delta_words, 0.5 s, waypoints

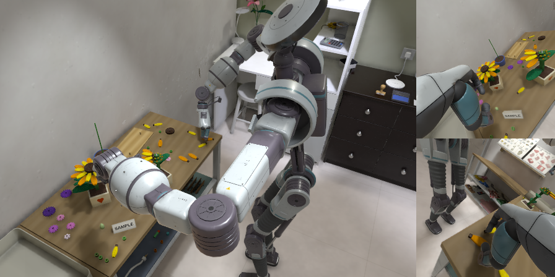R -14 1247 1500, 1 100 -3, -5 -3 -100, 17, tips 24 32 133, 26 84 135, 9 54 92. L -378 968 867, 0 100 0, 68 0 -74, 14, tips 24 -34 133, 26 -82 135, 9 -54 93. Base. Camera 1271, 0 64 77, 100 0 0

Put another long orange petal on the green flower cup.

R down 26 away 5 cw 1 open 1t500499500i500500500m500500500 L right 0t500500500i500500500m500500500 B500500500
